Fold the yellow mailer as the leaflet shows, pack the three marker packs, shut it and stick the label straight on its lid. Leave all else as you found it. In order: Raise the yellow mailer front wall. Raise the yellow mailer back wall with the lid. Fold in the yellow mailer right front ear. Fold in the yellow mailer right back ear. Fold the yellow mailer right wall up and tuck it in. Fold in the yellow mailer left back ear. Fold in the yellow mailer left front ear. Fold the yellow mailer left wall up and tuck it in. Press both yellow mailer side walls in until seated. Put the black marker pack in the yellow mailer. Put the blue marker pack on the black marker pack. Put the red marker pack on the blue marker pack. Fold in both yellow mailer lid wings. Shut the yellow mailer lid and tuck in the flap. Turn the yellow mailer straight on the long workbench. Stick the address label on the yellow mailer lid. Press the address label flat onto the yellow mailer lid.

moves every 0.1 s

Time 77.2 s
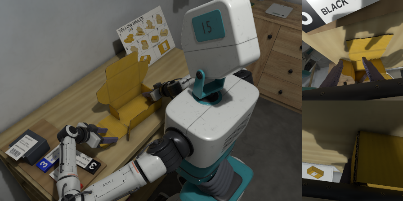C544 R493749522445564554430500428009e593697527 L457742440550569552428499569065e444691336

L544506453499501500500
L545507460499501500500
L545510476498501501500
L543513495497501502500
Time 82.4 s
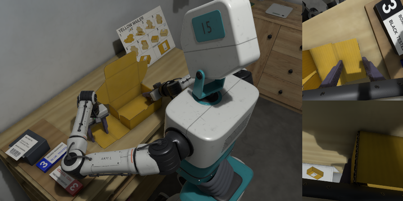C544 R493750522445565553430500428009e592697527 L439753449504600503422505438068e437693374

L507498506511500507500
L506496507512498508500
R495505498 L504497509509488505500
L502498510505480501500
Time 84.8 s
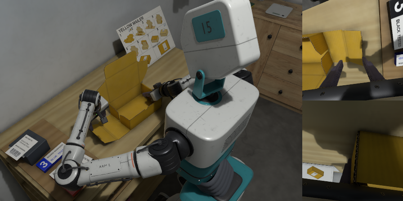C544 R493749522445564554430500428009e593697527 L435735454494594534432521429066e436689361

L456505480515499489500
L462510483515499490500
L470517487515499490500
L485530496515498491460
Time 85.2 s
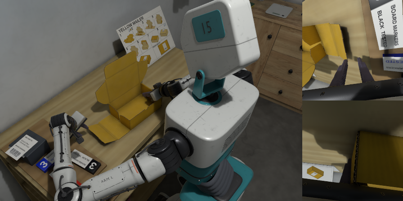C544 R493749522445564554430500428009e593697527 L420741447508583555439547436023e441690341

L501538505514497493466
L517529519511496497500
L527511529507496502512
L526488526505496504500
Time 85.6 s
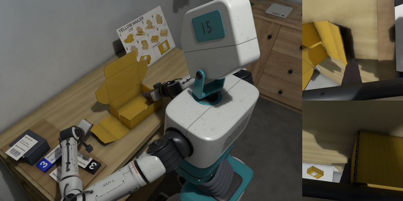C544 R493749522445564554430500428009e593697527 L428750456506574567443558441000e444696338

L518471518505495505528
L514467514505494506500
L515470515504495506516e497494502
L516475516503495507500
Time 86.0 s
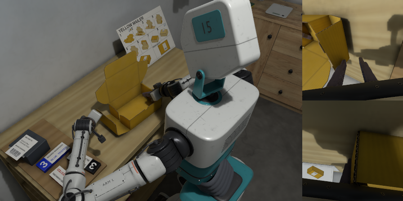C544 R493749522445563554430500428009e593697527 L434736462494570571443556440043e443694338

L517479517502494510514
L518482518501494512500
L519485520500495513500
L520490521499496513500
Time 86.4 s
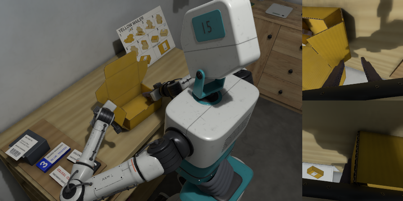C544 R493749522445564554430500428009e593697527 L442728470475565571439546436057e441698348

L520495521498496513489
L520499521497497513500
L521502521497498511493
L521503521498498510500
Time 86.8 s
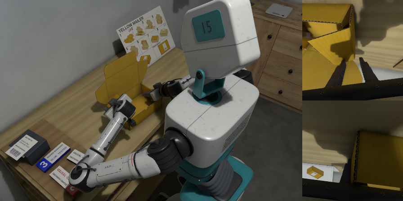C544 R493749522445564554430500428009e593697527 L451727479459561568435533432046e442706368

L520505520498498509500e508509540
L513510514497500507500
L505517506496500504490
L501520501496500503500
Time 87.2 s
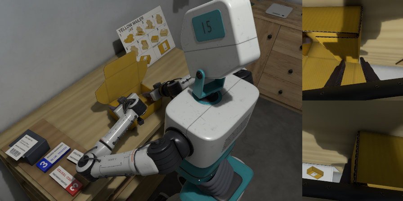C544 R493750522445564553430500428009e592697527 L456732484453559565433524430051e446709380

L499519499495500504481
L498517499494500505500
L498517499494501504479
L500517500494501504500
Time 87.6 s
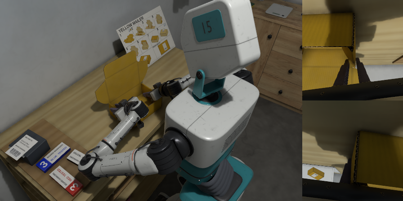C544 R494750522446565553430500429009e592697527 L454738483447560560432513428023e447711382

L501518500493502504490
L499517499493501504490
L497521498494501503490
L496524499495501501500e500501499
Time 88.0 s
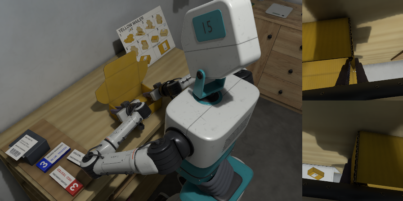C544 R494750522446565553430500429009e592697527 L454741482442559556431502428016e448711385

L495524499495500499500
L496520500497500499500
L497517500
L498515500
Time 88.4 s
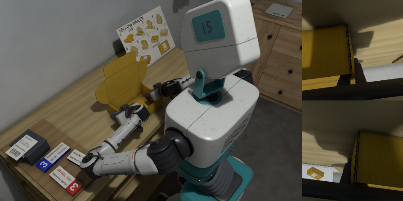C544 R493750522446565553430500429009e592697527 L453747482443560556431500428011e448712384

L499515500
L500515499499499499497
L500517499498499499507
L499517500
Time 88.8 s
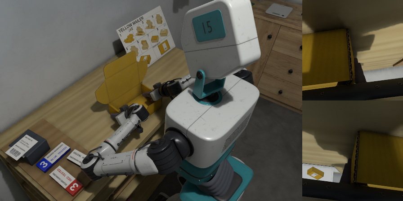C544 R494750522446565554430500429009e592697527 L453749482445564554431501428011e448712383

L498515501
L498514501
L498514502502500503512
L498513502502500504500
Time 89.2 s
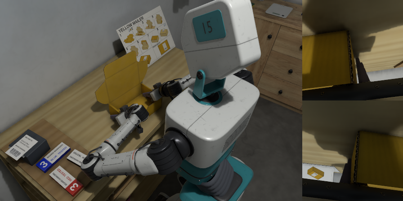C544 R494750522446564554430500429009e592697527 L453750482446565554430501428022e448713383

L497512502502500505500
L497514502501501506500
L497515502500502506500
hold
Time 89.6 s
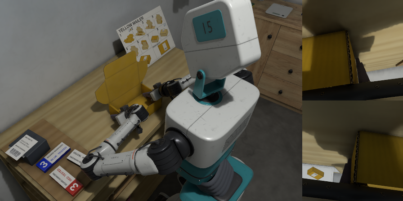C544 R494750522446565554430500429009e592697527 L454750482447565554428498431022e448712383

L496515500501499505500
hold
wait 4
L496508500503498504518
R498499501 L495501501504497503500
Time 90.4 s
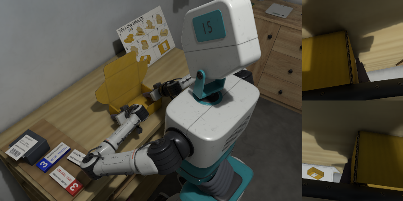C544 R494750522446565554430500429009e592697527 L454750482446565554428497431022e448712384

L495494501505497502500
R498499502 L496486500505497502500e498497500
L506474492e496493502
L515464484e496492503
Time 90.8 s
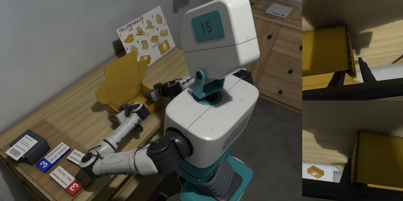C544 R493749522444563554430500428009e593697527 L454744481444562555430500429040e447711384

R498501501 L517461480500501500500e496490504
R497501501 L513464478497502499532e493487502
R495501500 L500472473490506496500
R494501500 L488480469483510493500
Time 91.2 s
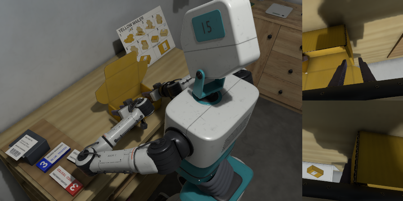C544 R492749522444563554430500428009e592697527 L459729471448567553427497432040e444705383

R492501499501500501500 L478486466479513491500
R491500499 L473488464476515489500
R490500499 L471488462475516488500
R490500498501500501500 L471488461476515488500e490466476
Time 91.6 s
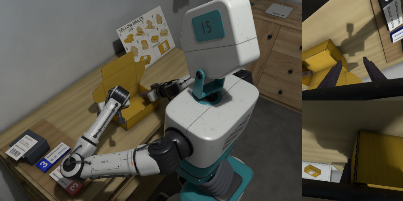C544 R489749521444562554430500428009e588698527 L448723455470589535413490452072e437692369

R491501498 L473489460479509488500e491462476
R491501498 L475492459483501489500e494462477
R491501498e491500499 L478497458487490490500e498473475
R491501499501500501500 L480500457491481491500
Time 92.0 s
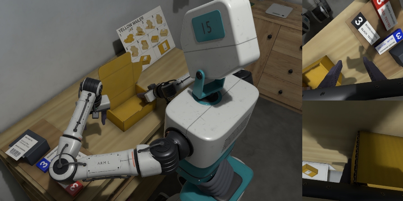C544 R485749520444563554431500428009e584699526 L437720437487598512410494456072e434677359

R492502499 L481503456494474492500
R493503499 L483506455496470492500
R492503498 L484506455497468493500
R492504499 L485505459497469494500
